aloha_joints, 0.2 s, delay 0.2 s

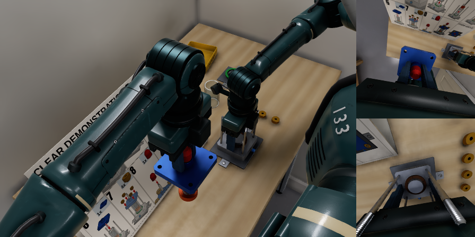R joints 71 38 -101 113 67 -75 74, 363 -126 42, 0 0 -100, 9 -100 0, 66. L joints 103 46 -84 130 107 -96 92, 317 143 304, 0 0 -100, 11 -99 0, 27. Torso joints 494. Base. Camera 88 381 794, 46 -47 -76, -76 -64 -6
[1.803, 0.802, -1.460, 2.265, 1.873, -1.674, 1.600, 0.25, 1.244, 0.672, -1.767, 1.976, 1.164, -1.315, 1.291, 0.60, 0.494, 0.000, 0.000, 0.000]

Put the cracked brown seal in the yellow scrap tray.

[1.806, 0.802, -1.458, 2.263, 1.878, -1.677, 1.601, 0.00, 1.243, 0.673, -1.766, 1.977, 1.163, -1.314, 1.292, 0.23, 0.494, 0.000, 0.000, 0.000]
